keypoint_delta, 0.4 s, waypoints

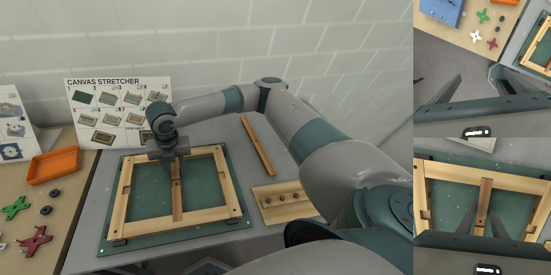R -115 530 331, 0 100 0, 98 0 18, 43. L -512 264 -4, 1 100 0, 75 0 66, 128. Base. Head -25 46. Camera 565, 0 72 69, 100 0 0

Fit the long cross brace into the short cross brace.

R557471536500501500500500500 L500500499 B500500500
